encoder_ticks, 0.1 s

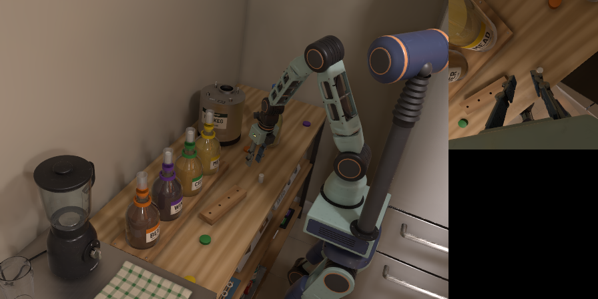R joints -4 23 -25 131 26 19 -18, 416 -142 137, 17 -9 -98, -42 -91 1, 40. Torso joints 404. Base. Camera -106 1317 1219, 34 -75 -56, -88 -47 9
2008,2309,1759,3533,2339,2267,1848,40,404,0,0,2048

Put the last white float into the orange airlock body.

2145,2336,1838,3551,2401,2208,1753,40,404,0,0,2048
